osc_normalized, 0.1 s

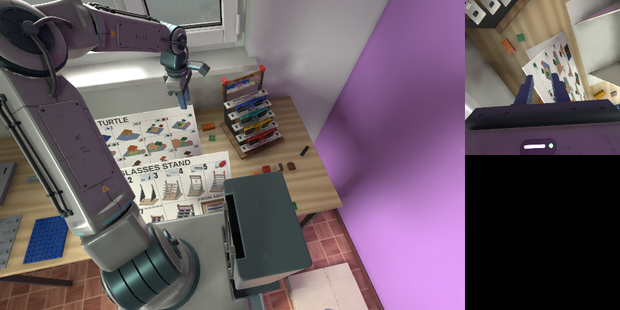R -29 -512 318, 0 0 -100, 32 95 0, 31. Base. Head -100 57. Camera -89 81 868, -10 -53 -84, -98 18 0

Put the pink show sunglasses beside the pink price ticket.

[0.000, 0.000, 0.000, 0.000, 0.000, 0.000, 0.44, 0.180, 0.000, -0.001, 0.000, 0.000]
